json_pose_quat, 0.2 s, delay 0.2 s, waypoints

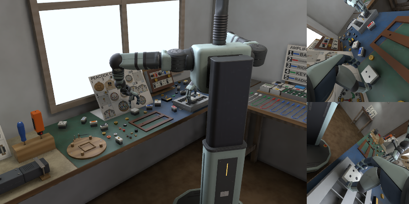R 435 12 78, -1 -1 -100, -53 85 0, 40, tips 14 12 105, 20 64 105, 5 64 105, -9 36 47. L 418 413 71, 0 0 -100, -65 76 0, 58, tips 13 -4 104, 20 -75 105, 6 -74 105, -8 -34 55. Base. Camera -1217 537 800, 91 -14 -40, -16 -99 -2
{"right": {"position": [0.435, 0.012, 0.078], "rotation": [0.004, 0.275, -0.961, 0.002], "gripper": 0.040, "thumb": [0.014, 0.012, 0.105], "index": [0.020, 0.064, 0.105], "middle": [0.005, 0.064, 0.105], "ring": [-0.009, 0.036, 0.047]}, "left": {"position": [0.418, 0.413, 0.071], "rotation": [0.002, 0.344, -0.939, 0.001], "gripper": 0.058, "thumb": [0.013, -0.004, 0.104], "index": [0.020, -0.075, 0.105], "middle": [0.006, -0.074, 0.105], "ring": [-0.008, -0.034, 0.055]}, "base": [0.000, 0.000, 0.000]}

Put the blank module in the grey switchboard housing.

{"right": {"position": [0.435, 0.012, 0.067], "gripper": 0.025, "thumb": [0.014, 0.034, 0.101], "index": [0.019, 0.053, 0.103], "middle": [0.005, 0.054, 0.102], "ring": [-0.008, 0.035, 0.047]}, "left": {"position": [0.419, 0.412, 0.072], "index": [0.020, -0.074, 0.105]}}
